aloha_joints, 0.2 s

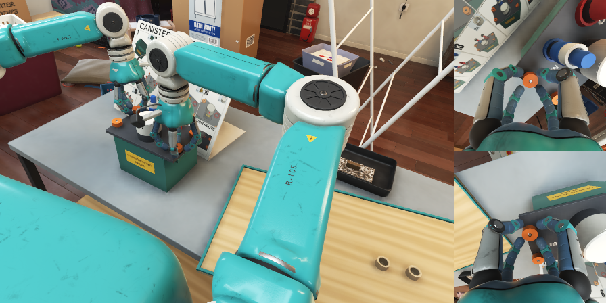R joints 106 30 -76 86 104 -89 56, 456 -11 138, 0 1 -100, 93 36 0, 33, tips 0 -23 123, 23 0 122, 0 23 123, -23 0 123. L joints 92 45 -64 73 -80 95 -54, 557 160 141, -4 -17 -99, -23 -96 17, 34, tips 0 23 123, 24 0 123, 0 -24 123, -23 0 123. Torso joints 310. Base. Camera -12 -280 566, 74 23 -63, 35 -94 6
[1.612, 0.785, -1.114, 1.278, -1.392, 1.654, -0.951, 0.27, 0.000, 0.023, 0.123, 0.024, 0.000, 0.123, 0.000, -0.024, 0.123, -0.023, 0.000, 0.123, 1.857, 0.531, -1.334, 1.496, 1.818, -1.559, 0.979, 0.26, 0.000, -0.023, 0.123, 0.023, 0.000, 0.122, 0.000, 0.023, 0.123, -0.023, 0.000, 0.123, 0.310, 0.000, 0.000, 0.000]

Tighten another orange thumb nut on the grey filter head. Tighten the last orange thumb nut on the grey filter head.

[1.620, 0.794, -1.133, 1.283, -1.375, 1.636, -0.466, 0.27, 0.000, 0.023, 0.123, 0.024, 0.000, 0.123, 0.000, -0.024, 0.124, -0.023, 0.000, 0.123, 1.823, 0.520, -1.285, 1.491, 1.786, -1.600, 0.487, 0.26, 0.000, -0.023, 0.123, 0.023, 0.000, 0.123, 0.000, 0.024, 0.124, -0.024, 0.000, 0.123, 0.310, 0.000, 0.000, 0.000]
